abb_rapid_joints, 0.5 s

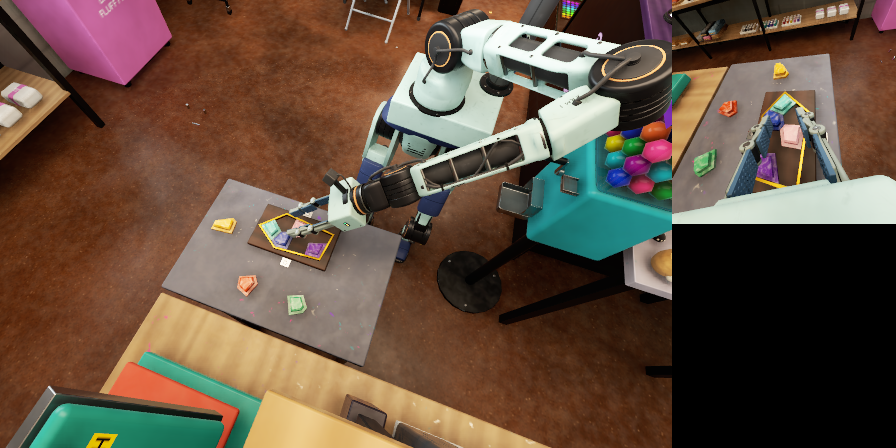R joints -55 65 -63 127 43 5 -136, 484 -188 70, 29 -72 -63, -93 -37 0, 43. Torso joints 398. Base. Camera 757 26 745, -41 -17 -90, -42 91 2
MoveAbsJ [-54.9,65.3,-62.7,126.9,42.9,4.6,-136.1], vmax, fine, tool0;
g_MoveTo 43.4;
Set_torso [397.5];
Set_base [0.0,0.0,0.0];

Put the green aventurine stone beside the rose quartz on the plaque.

MoveAbsJ [-37.1,47.8,-43.6,127.6,22.0,-21.7,-149.3], vmax, fine, tool0;
g_MoveTo 54.3;
Set_base [-0.2,0.0,0.0];
